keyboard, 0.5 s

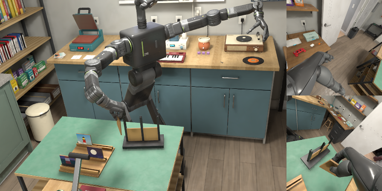R -225 935 1383, -4 99 9, 97 1 26, 2, tips 15 38 125, 24 55 126, 7 55 125, -10 42 56, -22 42 51. L 693 765 1993, -61 67 -42, -72 -25 65, 96, tips 15 12 123, 21 -106 124, 4 -106 125, -13 -107 122, -28 -104 102. Base. Camera 1215, -5 50 86, 100 9 0

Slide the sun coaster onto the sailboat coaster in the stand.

R> d36 r13 w24 i1 q20 l1 x2
